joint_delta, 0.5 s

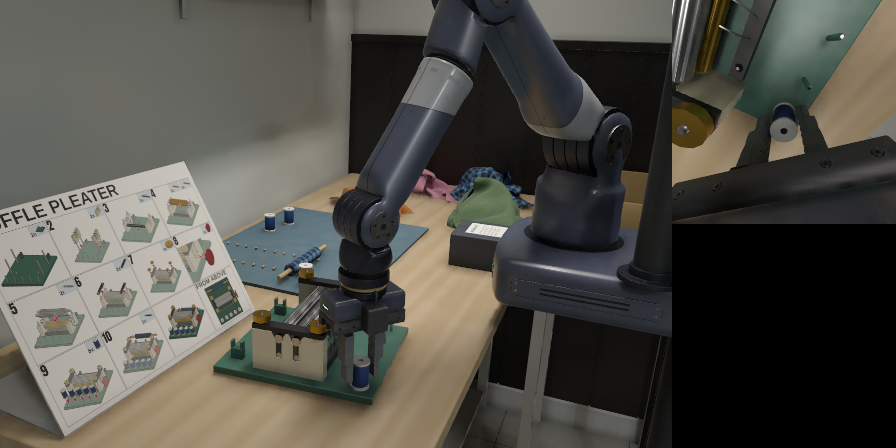R joints -59 57 89 0 35 98, 296 389 42, 0 0 -100, -63 -78 0, 32. Torso joints 578. Base. Camera 5 1119 510, 40 -87 -31, -91 -42 2

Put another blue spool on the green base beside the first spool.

R501462508500530499505 B500500500
